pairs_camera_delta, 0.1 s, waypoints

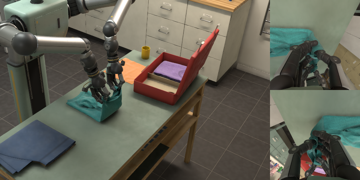R -158 46 1734, 29 81 51, -79 -11 61, 0, tips 0 -5 142, 23 2 143, 0 12 147, -23 3 144. L -95 -11 1812, 12 94 31, 81 8 -58, 0, tips 0 4 142, 23 -1 143, 0 -14 148, -23 0 143. Base. Camera 1190, 5 -82 -58

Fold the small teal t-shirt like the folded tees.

R: position x=-30 y=-21 z=+10 rotation rx=-1.1 ry=+0.7 rz=-1.2 thumb thumb_x=+0 thumb_y=+10 thumb_z=-5 index index_x=+0 index_y=+0 index_z=+0 middle middle_x=+0 middle_y=-12 middle_z=-4 ring ring_x=+0 ring_y=-2 ring_z=-1 | L: position x=-30 y=-21 z=+10 rotation rx=-2.2 ry=+1.5 rz=-2.7 thumb thumb_x=+0 thumb_y=-9 thumb_z=-5 index index_x=+0 index_y=+0 index_z=+0 middle middle_x=+0 middle_y=+13 middle_z=-5 ring ring_x=+0 ring_y=+0 ring_z=+0
